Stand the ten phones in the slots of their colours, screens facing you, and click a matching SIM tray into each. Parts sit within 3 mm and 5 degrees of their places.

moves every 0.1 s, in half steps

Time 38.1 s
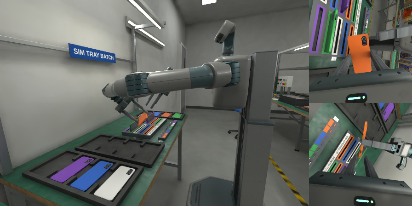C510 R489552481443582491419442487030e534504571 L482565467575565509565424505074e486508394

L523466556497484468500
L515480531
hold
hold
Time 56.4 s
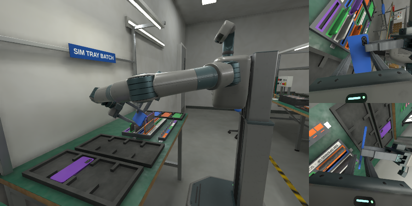C510 R475558462448582476425443467030e531510560 L476563454575557533552418523074e491510378

hold
hold
hold
L502498501500500500525
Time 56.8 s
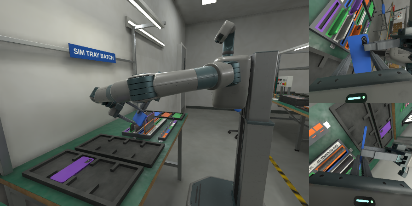C510 R475558462447582476425442467008e531511560 L477562454575558533553418523074e491510378

hold
hold
hold
R503496503500504500500 L501496498
R508500517501514494500 L488484488499500502500
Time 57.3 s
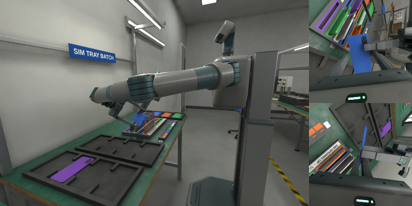C510 R475559462448582477425443467008e531511560 L476562454575557533553418523099e491510378

R514504532500528485500 L476472470500502504500
R522508554501546474500 L485470430499510513500
R528512569500562465500 L503478390498518523495e528470436
R535514579502572461500 L508494357498526534500e544464410
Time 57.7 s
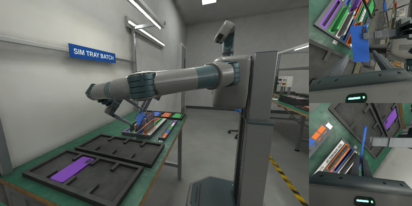C510 R477560468452586485416450480008e530510559 L473559448574560531556420522096e493507374

R538514582501576459500 L493506342498530543500e546464411
R543514587502576457500 L454526353499534548500
R543518591501572459500e503496512 L415540371498538549500
R537538584502554470500e508492527 L385552390495538550500
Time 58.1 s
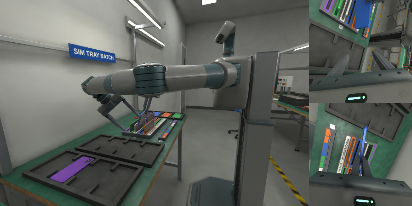C510 R483563482474596503406474522008e531511559 L468562422560578519578438509094e499503362

R528558571502534481500e513508539 L367558400495538550500
R517572547e514528532 L361560404497538551500
R509572524e510536517 L358560405497538551500
R504562511e507536505 L358558405497536551500
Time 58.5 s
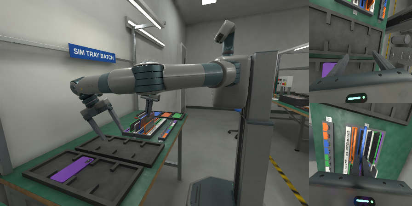C510 R486573491482598507408481535008e532513564 L447571406540591508592461492094e497502364

R503548503 L358558407497536551500
R504526502 L358556411497536551500
R506512501498500499500 L363554415495534550500
R509502500496500494500 L383554429496530544500
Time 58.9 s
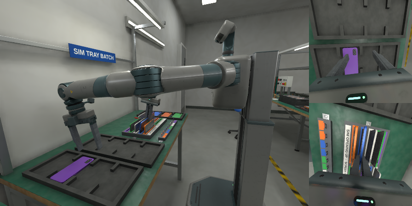C510 R487579491482598506408481535008e533517565 L424581391515599502596486474094e496505367

R509500500495500487500 L411552445496522533500
R504498500494500480500 L445552467499514522500
R497498501491500476500 L472550485
R495504502490500478500 L491534496
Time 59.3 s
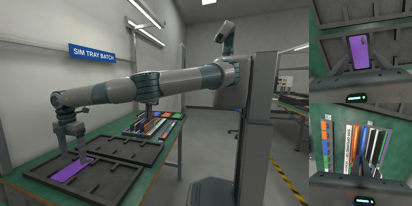C510 R486580492491599504407490536008e533517564 L412589384502600501594499465094e495509369

R494512504492500483500 L500518500
R495520502494500489500 L504504502498500504500
R497522503497500492500
R499518502 L504498502
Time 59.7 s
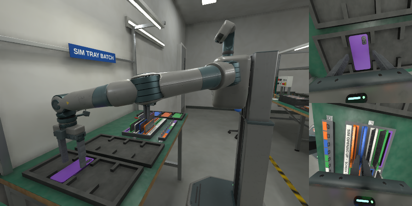C510 R485583492499600501407499536008e533519563 L412592384500600500593500464094e496510368

L504498502500500500500
hold
hold
hold
hold
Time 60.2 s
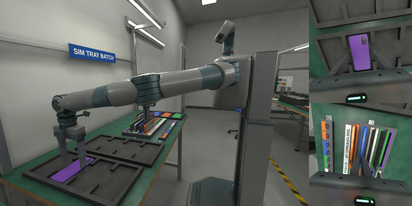C510 R485584492500600500407500536008e533520563 L412592384500600500593500464094e496510368

R501498503500500500511 L504514502
L504530502
L504532502
L504522502
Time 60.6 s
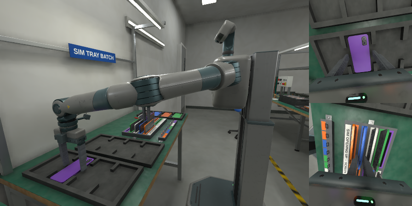C510 R485584492500600500407500536019e533520563 L412596384500600500593500464094e495512369

hold
L504502502500500500460
L504498502500500500460
L504498502500500500460
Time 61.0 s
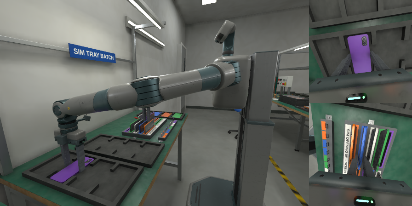C510 R485584492500600500407500536019e533520563 L412597384500600500593500464074e495513370

L504498502500500500490
R502494501 L504492502500500500490
R502474501 L504470502500500500490e492484508
R496450498500494504511 L506444507501498498500
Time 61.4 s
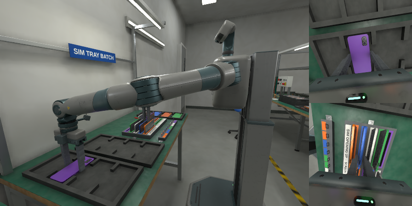C510 R485583492500600500407500536019e533519563 L412597384500600500593500464074e495513369

R476434489496478518500 L521422538500486489500
R453432482494460533500 L540412577503472479500
R433438475491446544500 L559422618504460467500
R423444471491438551500 L570436644505450459500
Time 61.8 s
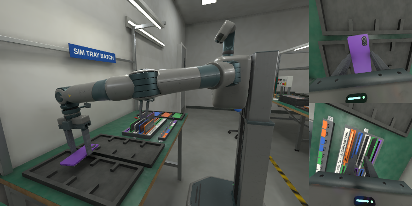C510 R479573490487599497403488520030e533513564 L417585393509600502597492476074e494507372

R421446467492436553500 L576446660508446453500e461494592
R422446463492436553500 L579450664508444451500e463498593
R425446462491436555500 L580450666508442451500e468500588
R425444462491436555500 L578448666508442451500
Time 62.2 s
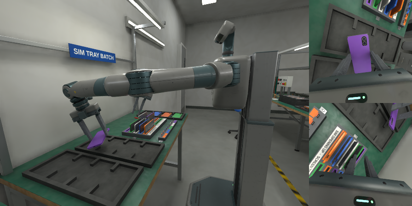C510 R464564484460590481411457483030e534512569 L429577421534593514593465508074e488506384

R427444461489434554500 L576448669508442451500
R430446465490438552500 L576448669508442451500
R439452469491446546500 L574450668508442451500e489520550
R454460475495458537500 L571450660508444453500
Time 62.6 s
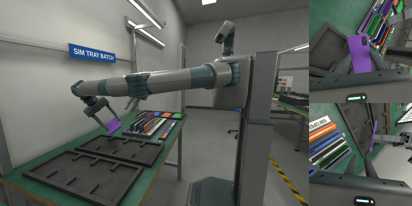C510 R453557478447575461436434460030e536514574 L441569448549581531575442533074e486508392

R472472483496472524500 L561456639507452459500
L548464609507462468500
L533476569504476480500
L519486537
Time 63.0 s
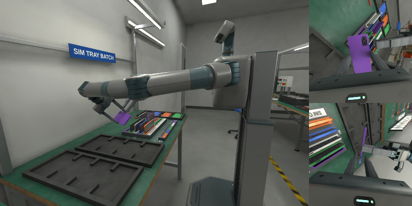C510 R450554476445571456445429456030e537515575 L448564464555572543557430544074e486510393

hold
hold
hold
hold
R490518489
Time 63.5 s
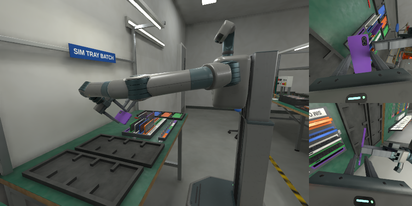C510 R450554476445571455445429456030e537515575 L448564465555571544555430545074e486511393

R475534478499500502500
R472538474
R478528481 L502496501501500498500
hold
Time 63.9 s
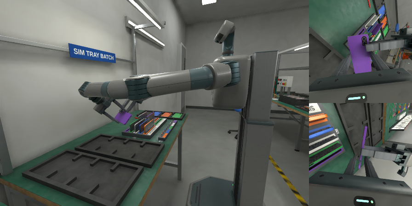C510 R445560473445570455445429456030e536518570 L448564465555571544555429545074e486511394

R499504497500500500470
hold
hold
hold
L504498500500500500525
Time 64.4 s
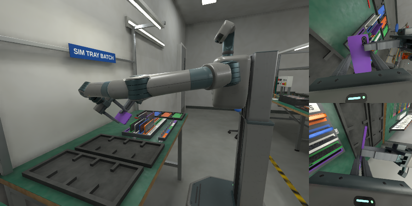C510 R445560473445570455445429456008e535518569 L448564465555571544555429545074e486511394

hold
hold
hold
R504496502498502499500 L501496498
R507498510500512496500 L492482488
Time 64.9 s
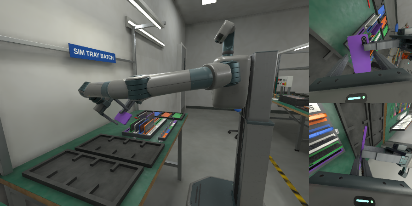C510 R445561473445571456445429456008e535518569 L448564465555571544555429545099e486511394

R511500520501524487500 L488468473500502504500
R520502535503540477500 L506462442500510511500
R525504546506552467500 L536468409498520519500e522474416
R529504552506562461500 L568480390495534526500e538470384
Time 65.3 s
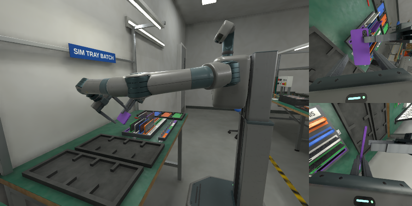C510 R447562477446577466431436466008e534516568 L448560457554573542560432542099e487508388

R533504554507566459500 L586492389494544534460
R534506557507568459500 L594504417493552541460
R535506559507568459500 L593516447493558545460
R538504558507568459500 L589524476492560549460
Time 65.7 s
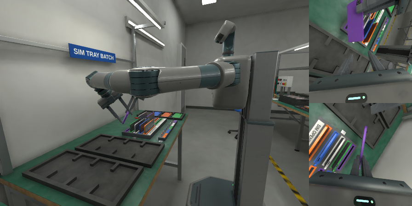C510 R452563485456589488411455493008e532511562 L461560442546585526581448526048e495504369

R540504559507568459500 L584528493492562549465
R544502563506566461500 L581530505492562549500
R546508569506560466500 L578532511492562549500
R541530562504542476500 L577530514492560549500e509492484
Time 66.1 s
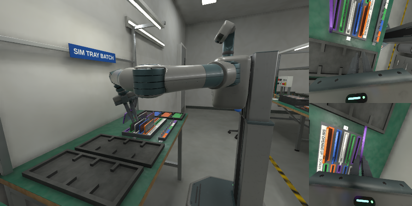C510 R458564495476597504407475526008e530507557 L474565442526596509596474497013e499503362

R529554548502524486500e501518507 L574528515492558547500e507496490
R518568530e507542510 L564522513494550539500
R507566514e507546503 L552516512495540531500
R505558504 L534512506498526519500
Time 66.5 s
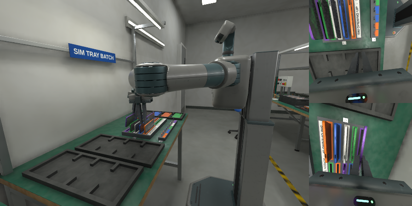C510 R461574501483598507408481535008e531512559 L484569444504600501595496470013e500503360

R502544501
R504526502 L508500501
R504512500498500499500
R509502500496500494500
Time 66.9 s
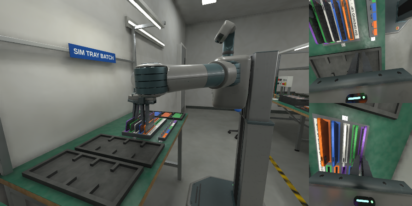C510 R461579501482598507408481535008e531516559 L486570444500600500593500464013e500503360

R509500500495500487500
R504500500492500479500
R497498501491500476500
R496502500492500479500
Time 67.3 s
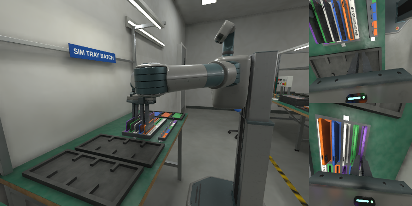C510 R461580502491600504407490536008e531516557 L486570444500600500593500464013e500503360

R495512502492500483500
R495520502494500489500
R497522503495500491500
R499516502
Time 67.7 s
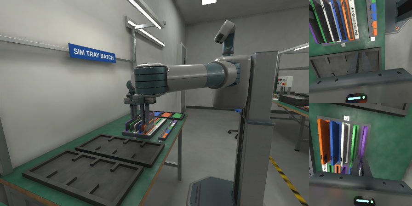C510 R460583502499600501407499536008e530517552 L486570444500600500593500464013e500503360

hold
hold
hold
R504498502500500500511
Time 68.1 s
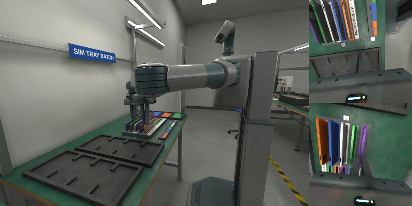C510 R460584502500600500407500536008e530517551 L486570444500600500593500464013e500503360

hold
hold
R502498501
R502494501
R504474502
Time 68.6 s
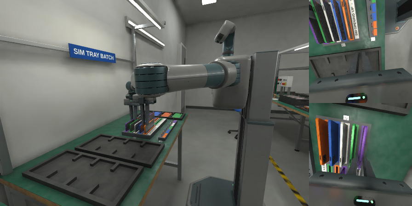C510 R460584502500600500407500536019e530517551 L486570444500600500593500464013e500503360

R510450507 L504498506499500502517
R537434530 L509494524500502504500
R569434557499500502540 L517490547503504508500
R599450583499500502540 L526482584507506514500
